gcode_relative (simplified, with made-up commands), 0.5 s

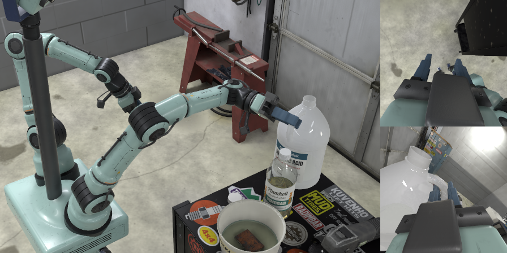R 479 -496 1302, 21 -98 0, -68 -15 72, 22. L 278 16 1101, 40 -24 -88, -50 -87 1, 59. Camera -400 -1193 2138, 47 63 -62, 80 -59 0

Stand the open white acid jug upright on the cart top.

T1 G91 G1 X1.8 Y-2.6 Z-23.7 A0.3 B-1.2 C0.0 S0.4
